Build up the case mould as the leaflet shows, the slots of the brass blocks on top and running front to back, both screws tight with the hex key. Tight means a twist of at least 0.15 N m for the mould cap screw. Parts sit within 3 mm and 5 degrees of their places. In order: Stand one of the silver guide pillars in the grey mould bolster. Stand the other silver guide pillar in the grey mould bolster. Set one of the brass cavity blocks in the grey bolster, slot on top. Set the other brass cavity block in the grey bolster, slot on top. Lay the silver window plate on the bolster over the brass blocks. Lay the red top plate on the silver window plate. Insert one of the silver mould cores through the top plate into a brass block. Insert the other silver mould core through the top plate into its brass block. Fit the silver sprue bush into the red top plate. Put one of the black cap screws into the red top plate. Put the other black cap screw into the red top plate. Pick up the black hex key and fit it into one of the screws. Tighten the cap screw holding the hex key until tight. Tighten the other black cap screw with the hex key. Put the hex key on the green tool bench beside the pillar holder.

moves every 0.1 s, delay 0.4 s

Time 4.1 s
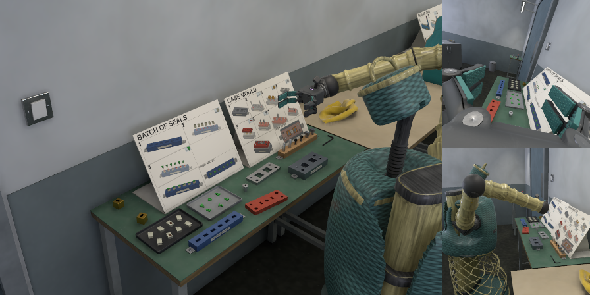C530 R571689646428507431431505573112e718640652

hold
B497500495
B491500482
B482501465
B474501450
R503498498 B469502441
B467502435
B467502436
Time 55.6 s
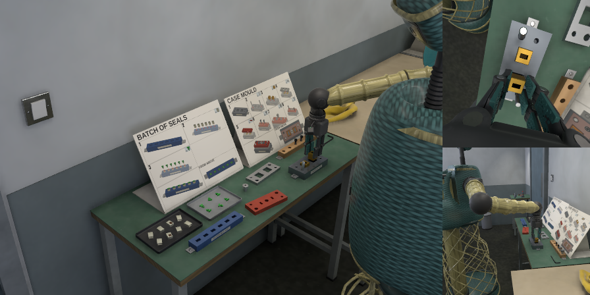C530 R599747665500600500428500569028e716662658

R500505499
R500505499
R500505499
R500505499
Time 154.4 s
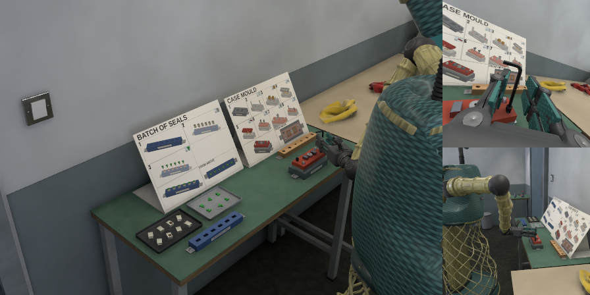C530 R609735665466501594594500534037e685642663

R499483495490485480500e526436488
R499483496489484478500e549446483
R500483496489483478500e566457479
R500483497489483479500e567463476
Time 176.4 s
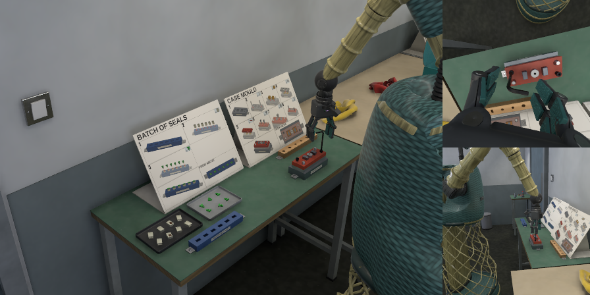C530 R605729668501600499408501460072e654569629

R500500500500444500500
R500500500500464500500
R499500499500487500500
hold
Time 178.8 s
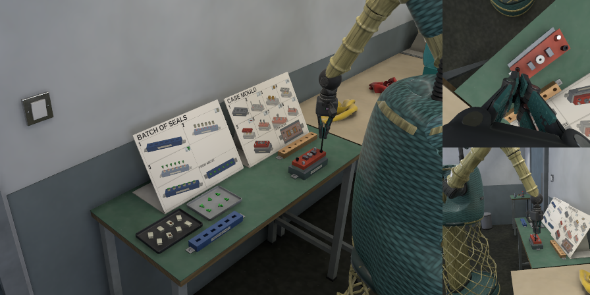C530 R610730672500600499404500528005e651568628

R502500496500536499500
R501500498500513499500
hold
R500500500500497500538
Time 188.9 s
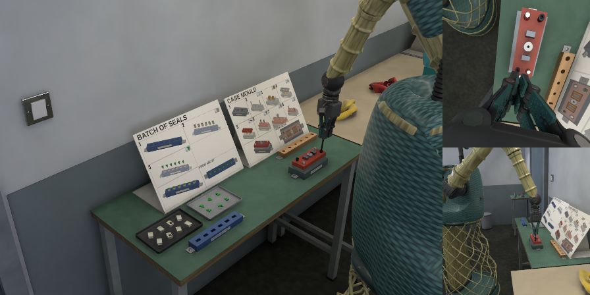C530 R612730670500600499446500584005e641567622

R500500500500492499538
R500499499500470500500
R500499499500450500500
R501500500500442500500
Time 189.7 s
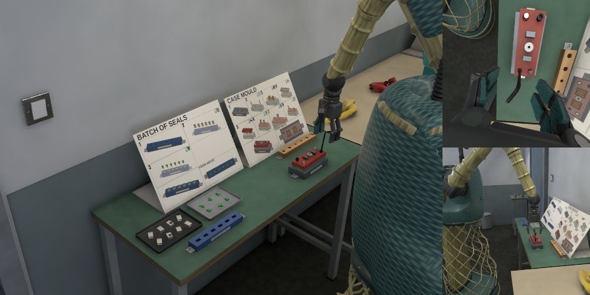C530 R613730669501600500434500575072e639566620

R500499500500442500500e538510518
R500499500500442500500
R500500500500441500488
R500500500500441500500e540518518
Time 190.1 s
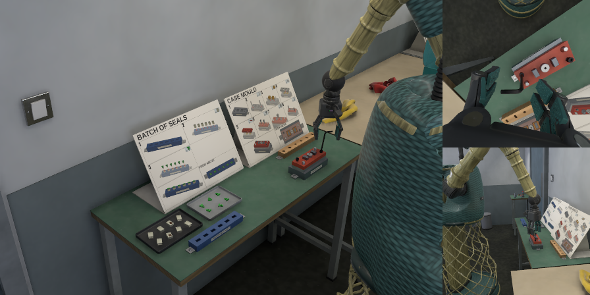C530 R613730669501600499400501495072e654568628

R500500500500442500460
R500500500500442500469
R500500499500449500500e532520514
R500500499500471501500
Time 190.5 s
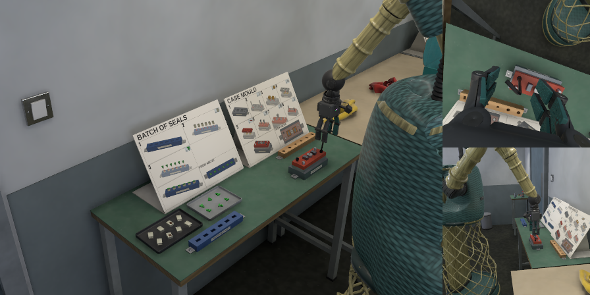C530 R613730669501600500442501418068e670573636

R500500499500491501500
R499500499
hold
hold
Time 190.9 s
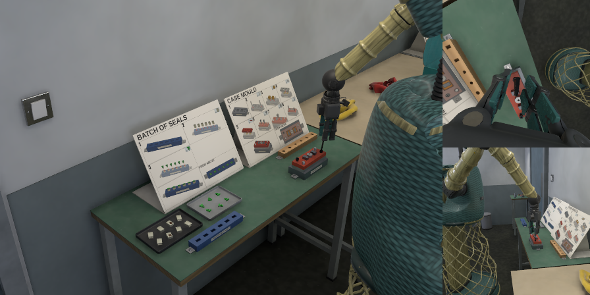C530 R613730669501600500517500401030e686581642

hold
hold
hold
hold
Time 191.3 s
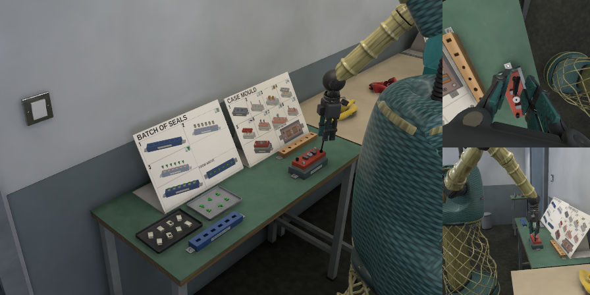C530 R613730669500600500520500402030e688583643

R500500500500500500470
hold
hold
hold
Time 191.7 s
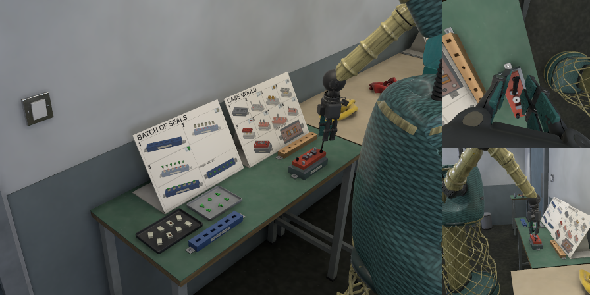C530 R613730669500600500520500402030e688583643

hold
R499499498500514500500
R499499495499536500500
R498499493499550499500
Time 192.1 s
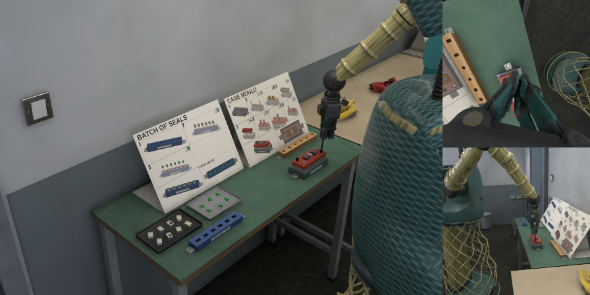C530 R613730669500600500520500402005e688583643

R497499492500553499500e463479483
R496499493500553499500
R495499494499554500500
R494500495499554500500
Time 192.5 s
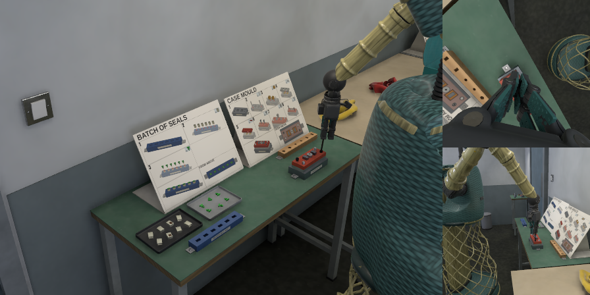C530 R613730668500600499484499401005e684580641

R493500496500553500500e462489483
R493500497500553500500
R493500499500553500500
R493500500499554500500
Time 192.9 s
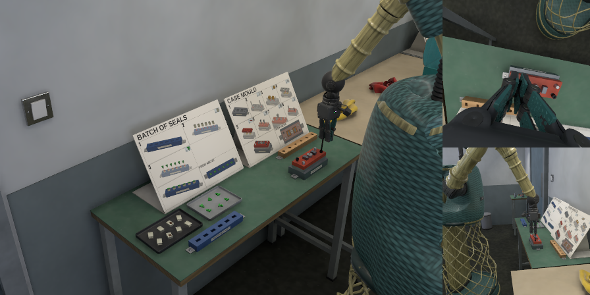C530 R611730665500600499417500444005e667571634

R493500502500553500528
R495500502500539500500
R498500501500517500500
R500500500
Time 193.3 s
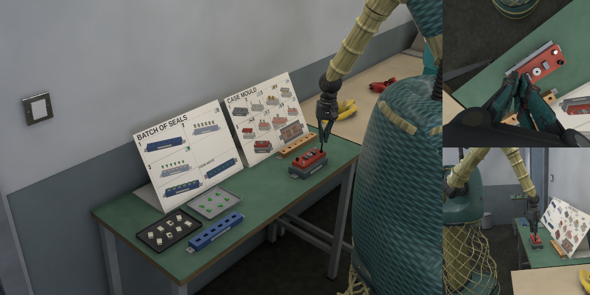C530 R608730665500600500402501521005e650567626

R501500500500500500538
R500500499500484500500e511501506
R499499499500460500500
R500500500500445500500
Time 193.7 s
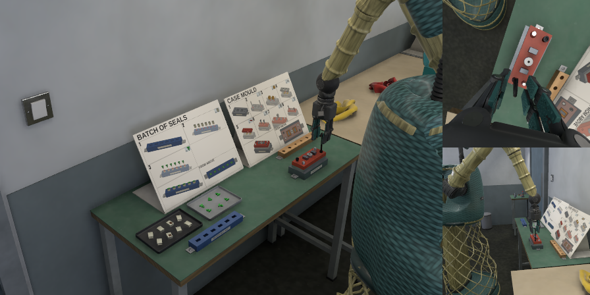C530 R607730665500600499422501563034e639566621

R501500501500441500500e536507520
R500500500500441500500
R500499500500441500500
R500499499500442500500e539514520
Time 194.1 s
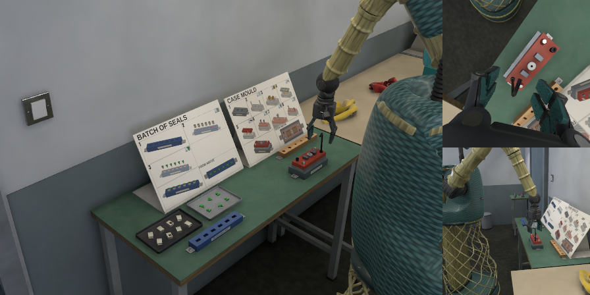C530 R606730665501600499404501528072e644567624

R500500499500442501500
R501500500500442501500
R501500500500441500488
R500500500500442500500e533522517
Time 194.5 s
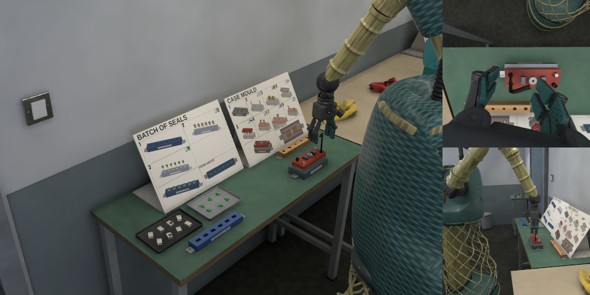C530 R607730665501600499419501442072e659570632

R499500500500444500500e533523516
R500500500500445500470
R500500500500446500500
R500500499500455500500e520518509
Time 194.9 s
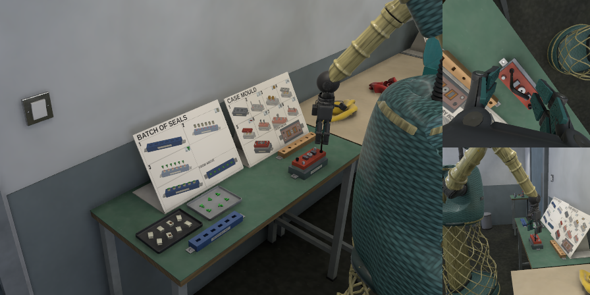C530 R607730665501600500494500400066e676578640

R500500499500476500500
R500500499500493500500
R499500500
hold
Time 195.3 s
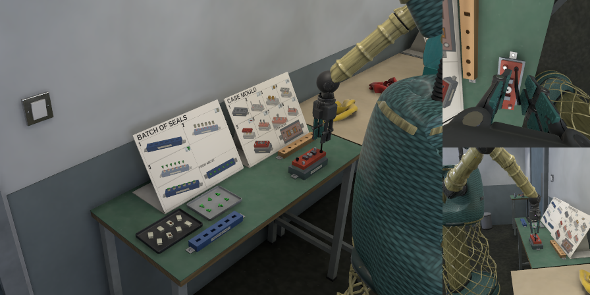C530 R607730666501600500569499428030e688587646

hold
hold
R500499499
hold
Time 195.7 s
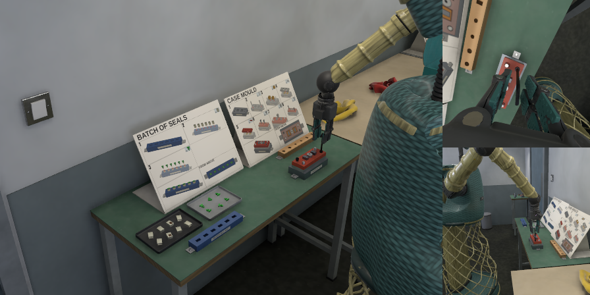C530 R607730665501600500578499437030e691590647

hold
hold
R500500500500500500470
hold
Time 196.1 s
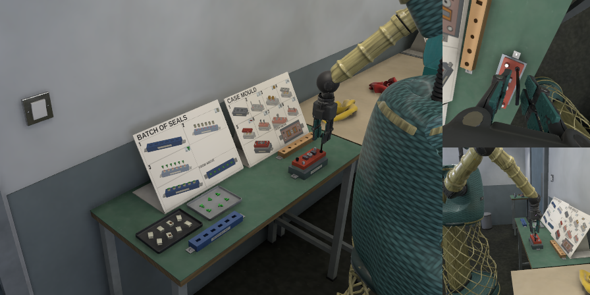C530 R607730665501600500578499437030e691590647

hold
hold
R500499500500502500500
R499499501500514500500
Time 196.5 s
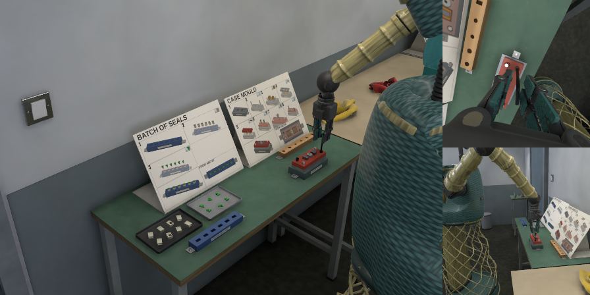C530 R607730665501600500578499437016e691590647

R497500502500526500500
R497500503500532500500
R497500503500532500500e485490495
R498500503500526500500
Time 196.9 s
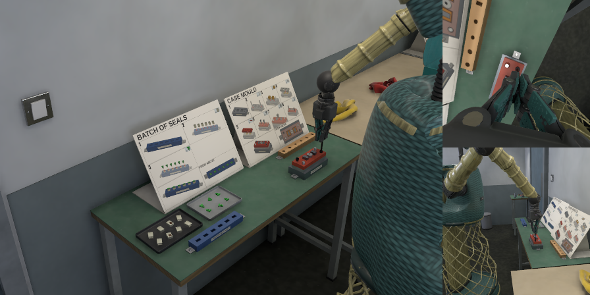C530 R607730666501600500575500434005e691590647

R499499502500520500500
R499499501500517499500e492495497
R499499501500516499500
R499499501500516499500
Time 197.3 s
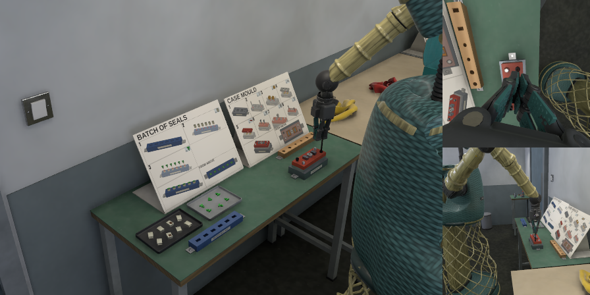C530 R606730667500600500538500408005e686586645

R499499502500515500500
R500499501500510500500
hold
hold
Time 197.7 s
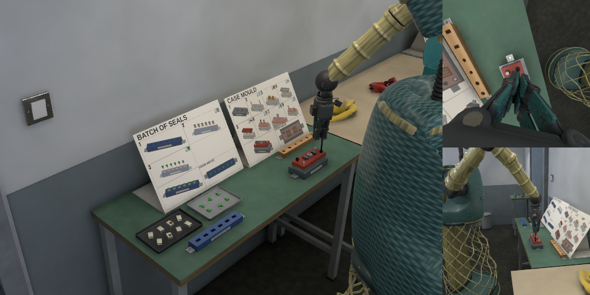C530 R605730668500600500514500401005e682583644

hold
hold
hold
R499499500
hold
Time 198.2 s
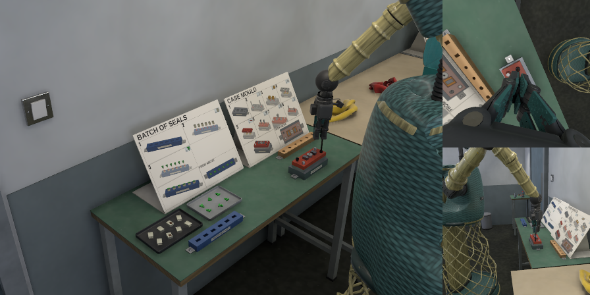C530 R605730668500600500503500400005e680582643

hold
R499499500500504499500
R499499500500507499500
R499499500500509499500
R499499501500509500500
R499499500499506500500
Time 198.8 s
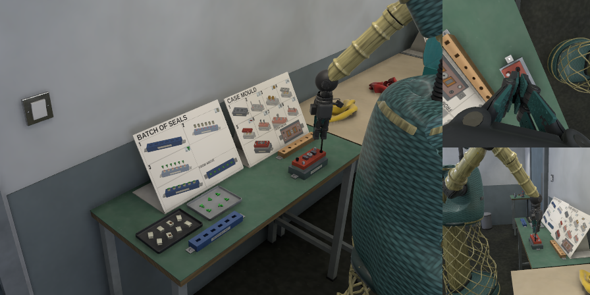C530 R605730668500600500502500400005e680582643

R499499500
hold
hold
R499498499500497499500
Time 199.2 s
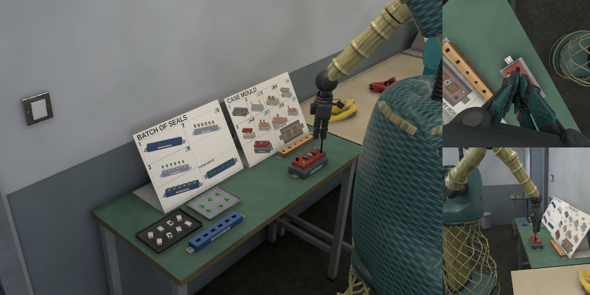C530 R605730669500600501492501400005e677580642

R499495498500493499500
R499488498499494500500e512499500
R498482498499495501500e515496498
R493485493499487501500e512499500
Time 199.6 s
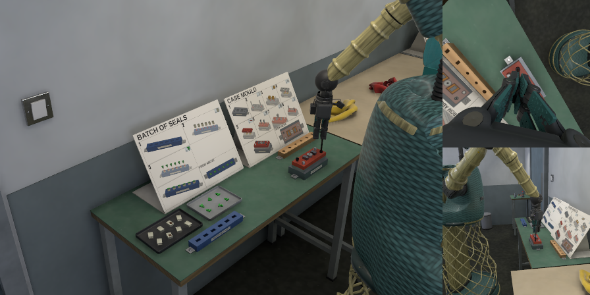C530 R605730669500600500492500400005e678581642

R486491487499477501500e508505503
R478496480499466501500e505512508
R473499475498457502500
R472500474498453503500
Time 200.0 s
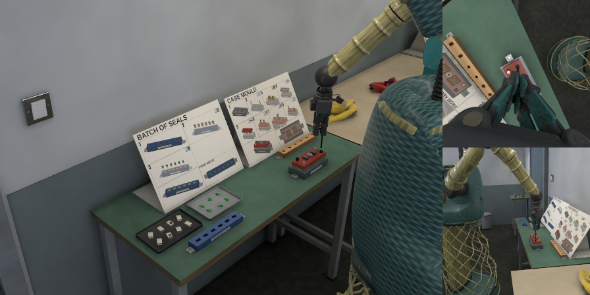C530 R604725668500600500503500400005e681580641

R471500474497453503500
R472500475497455503500e496523512
R475501477498459503500e495523512
R483504484499471502500
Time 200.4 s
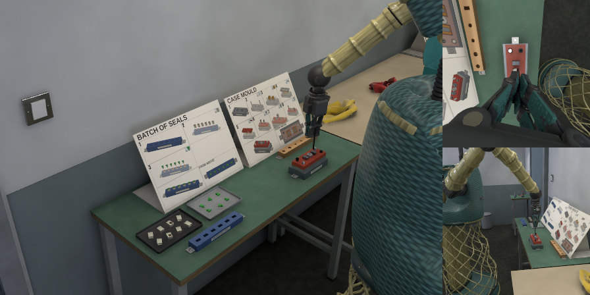C530 R595723659499600497555498417005e683584644

R491506491499484501500
R496505496499493501500
hold
hold
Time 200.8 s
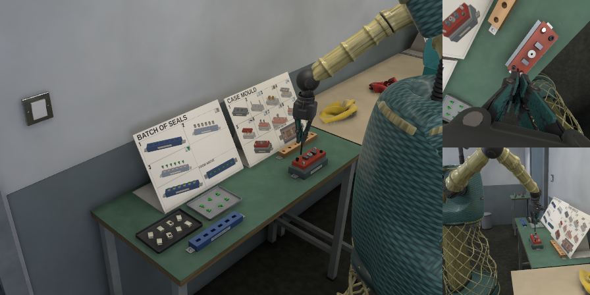C530 R583724649499600493594499466005e680593649

hold
R499501503
R499503507501500500500
R500503506
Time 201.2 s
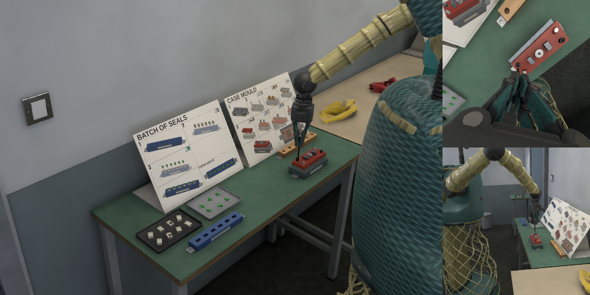C530 R582725648499600492597499476005e679596651

hold
hold
hold
hold
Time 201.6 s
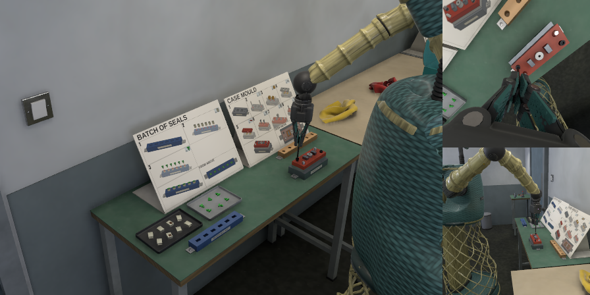C530 R582726649499600492597499476005e678596651

R500501499
R500503499500500501500
R500503500
R500502500
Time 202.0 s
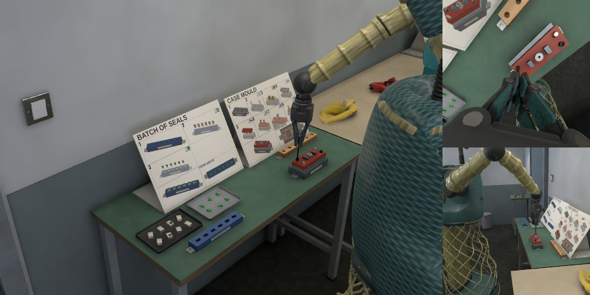C530 R582726650498600492597500476005e678596651

R500502500
R500503499
hold
hold
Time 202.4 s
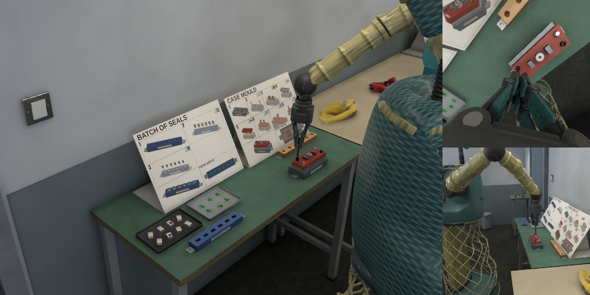C530 R582727650498600492597500476005e679597651

hold
R498499501499521500500e496493496
R497499501499543500500e489483491
R496499501500551499500e482476487
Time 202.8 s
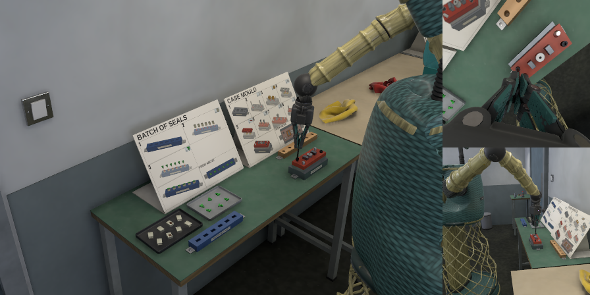C530 R582728649498600493597501476005e678597651

R497499501501551499500e476472483
R497499502501552499500
R498499503500553499500e468470477
R499499503500553500500
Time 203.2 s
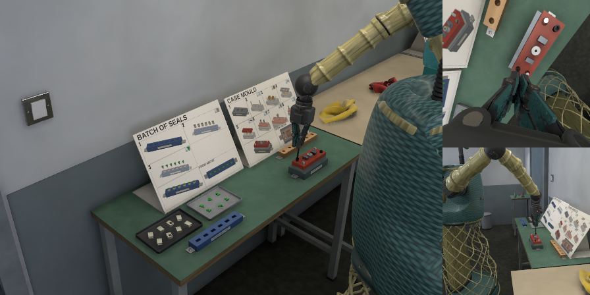C530 R581728650494600493579500439005e676594650

R500499503500555499500
R501499503500556499500e452471465
R501499502500557498500e450475463
R502499502500558498500
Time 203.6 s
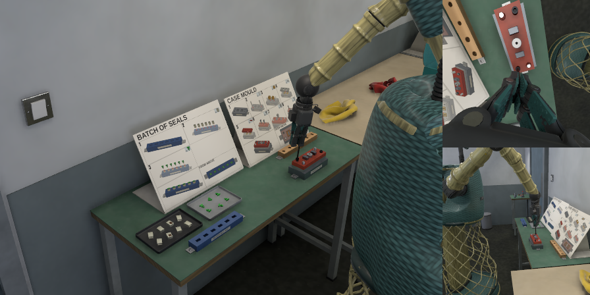C530 R580729651492600499512500401005e665582642

R503499501500559499500e452486463
R503499500500560499500
R504499499500559499500
R503500499500553499528e467498474
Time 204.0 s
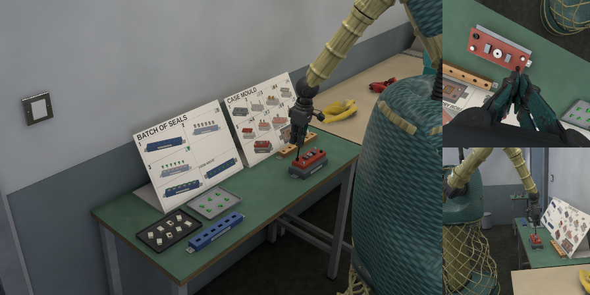C530 R581729653494600506433501426005e645570627

R502500499500531500500
R501499500500510500500
hold
R500500500499495500538
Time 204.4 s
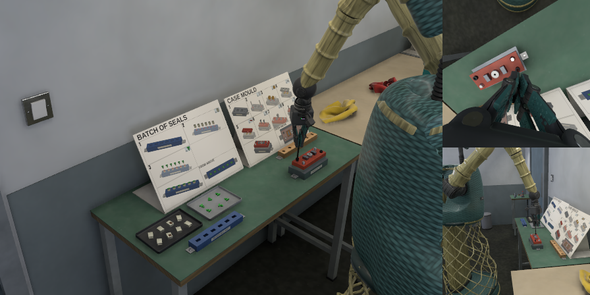C530 R582728653502600508400501506005e626565612

R500501502495475500500
R501501506492456500500
R503501507494446500500
R503501503497442500500e544515535
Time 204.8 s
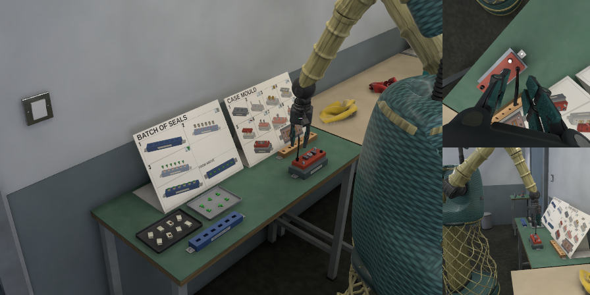C530 R583728653503600508403501523038e622565609

R499499498499441500500
R498499498500441500500e536517527
R500500500500441500500
R502501502500442500500
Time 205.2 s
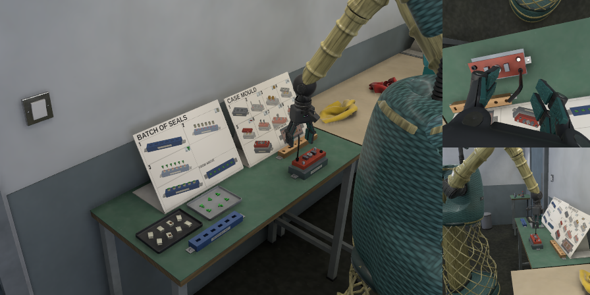C530 R583729655501600500409501458072e638569623

R501500500500442500500e533523524
R499499499500441500488
R500500499500442500500
R500501500500444500460e524523517
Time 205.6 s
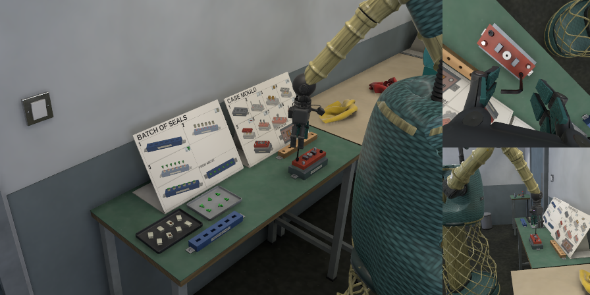C530 R583729655501600500477500403072e654577635

R500500500500445500470
R500500500499446500500
R500500499500460500500
R500500500500482500500
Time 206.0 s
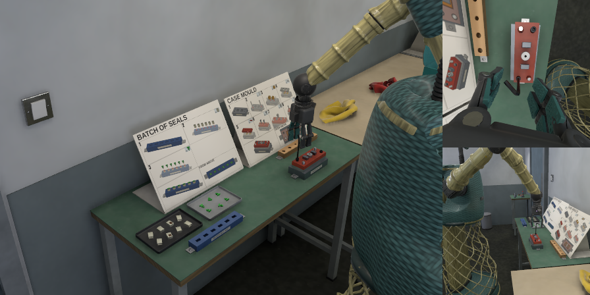C530 R583729655501600500561500421057e667586644

hold
R499500499
Re502502501
hold
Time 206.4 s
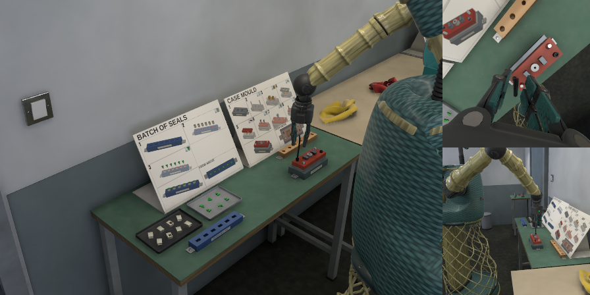C530 R583729655501600500597499475030e674594649

R500500500500500500470
hold
hold
hold
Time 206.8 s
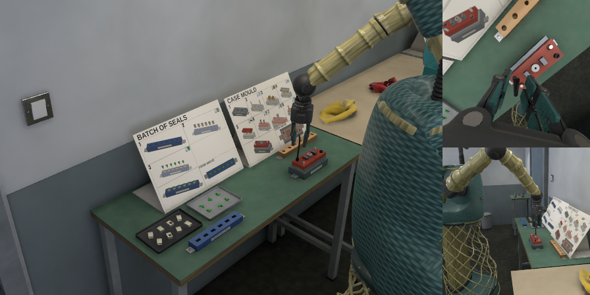C530 R583729655501600500597499476030e675595650

hold
hold
hold
hold
R501500499500506500500
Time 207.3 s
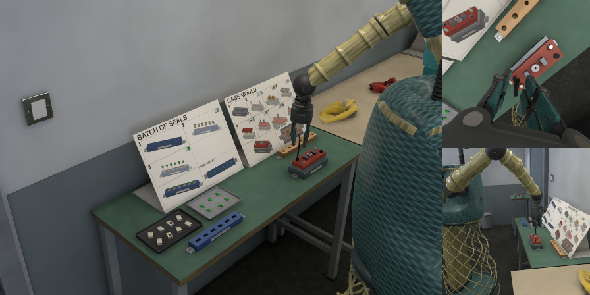C530 R583729655501600500597499476024e675595650

R503500498500525500500
R505500496500544500500e489483490
R505500495500552500500e484479487
R504500494500553499500e480478485
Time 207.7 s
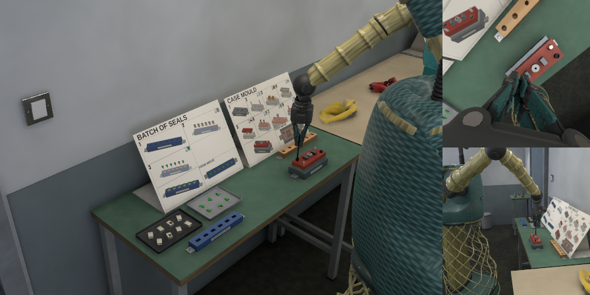C530 R583729655501600500597499475005e675595650

R503500494500554499500e477478484
R502500493500556499500
R500500492499557499500
R499500492499558499500e465477475
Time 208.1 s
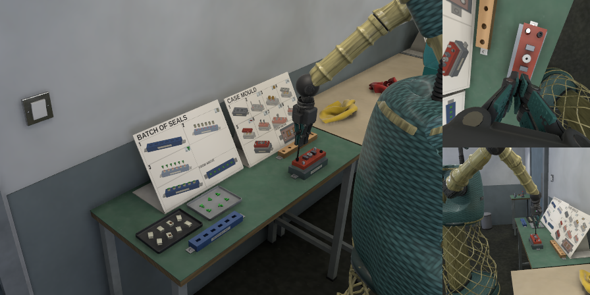C530 R585729654500600500562501422005e671588646

R497500492500559499500e463479474
R496500492500559499500e462482473
R495500494499559500500e462485472
R493500495499559500500e463488473
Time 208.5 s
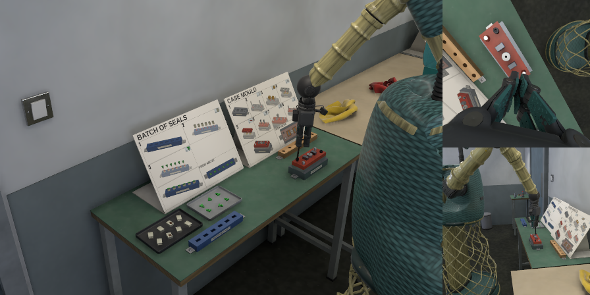C530 R586729651500600500482500402005e660578638

R492500496499559500500
R492500498499558500528
R494500499500543500500
R497500500500519500500
